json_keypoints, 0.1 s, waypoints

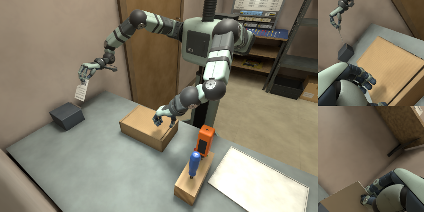R 685 -298 1002, 71 14 -69, 67 14 72, 0, tips 13 37 104, 18 44 106, 4 45 105, -10 39 101. L 570 180 932, -3 -2 -100, -24 97 -1, 35, tips 12 -16 104, 18 -63 105, 3 -63 106, -11 -64 102. Base. Camera 922 507 1391, -55 -57 -61, -71 70 -2
{"right": {"points": [599.7, -314.5, 1084.3, 678.3, -299.6, 994.3, 691.8, -296.8, 1008.8], "thumb": [12.8, 36.8, 103.8], "index": [18.5, 43.9, 105.7], "middle": [3.5, 45.2, 104.6], "ring": [-9.9, 39.1, 100.9]}, "left": {"points": [573.5, 181.7, 1052.1, 563.5, 206.7, 932.0, 576.8, 153.0, 932.4], "thumb": [12.2, -15.5, 104.2], "index": [17.5, -63.5, 105.2], "middle": [3.3, -63.5, 105.5], "ring": [-10.9, -64.0, 102.2]}, "base": [0.0, 0.0, 0.000]}

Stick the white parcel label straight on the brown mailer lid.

{"right": {"points": [600.3, -315.1, 1083.0, 679.6, -300.5, 993.5, 693.0, -297.7, 1008.0], "thumb": [15.4, 54.0, 96.2], "index": [16.7, 32.0, 100.1], "middle": [3.8, 39.5, 102.0], "ring": [-9.9, 39.2, 101.1]}, "left": {"points": [574.8, 180.5, 1052.0, 564.1, 205.2, 931.8, 577.5, 151.5, 932.3], "thumb": [12.3, -15.9, 104.2], "index": [17.5, -63.1, 105.2], "middle": [3.4, -62.9, 105.5], "ring": [-10.9, -63.5, 102.2]}, "base": [0.1, -0.1, -0.001]}
